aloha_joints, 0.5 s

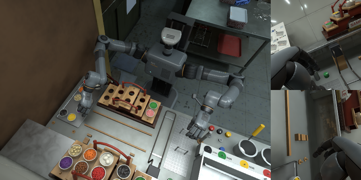R joints 103 80 -91 100 72 -46 2, 717 -283 903, 46 -42 -79, 74 67 8, 39, tips 17 8 123, 27 84 125, 6 43 75, -13 40 67. L joints 130 118 -105 109 -88 50 -145, 551 346 980, 44 -19 -88, -89 -21 -41, 36, tips 17 -20 124, 26 -73 125, 6 -73 125, -15 -73 121. Torso joints 348. Base. Camera 980 220 1869, -49 -25 -84, -49 87 3
[2.262, 2.056, -1.832, 1.894, -1.530, 0.878, -2.533, 0.38, 0.017, -0.020, 0.124, 0.026, -0.073, 0.125, 0.006, -0.073, 0.125, -0.015, -0.073, 0.121, 1.790, 1.393, -1.588, 1.745, 1.256, -0.806, 0.033, 0.41, 0.017, 0.008, 0.123, 0.027, 0.084, 0.125, 0.006, 0.043, 0.075, -0.013, 0.040, 0.067, 0.348, 0.000, 0.000, 0.000]

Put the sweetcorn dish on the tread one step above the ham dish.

[2.263, 2.057, -1.831, 1.894, -1.529, 0.879, -2.534, 0.38, 0.017, -0.020, 0.124, 0.026, -0.074, 0.125, 0.006, -0.073, 0.125, -0.015, -0.073, 0.121, 1.633, 1.345, -1.617, 1.551, 1.176, -0.595, -0.064, 0.41, 0.017, 0.008, 0.123, 0.027, 0.084, 0.125, 0.006, 0.043, 0.075, -0.013, 0.040, 0.066, 0.348, 0.000, 0.000, 0.000]
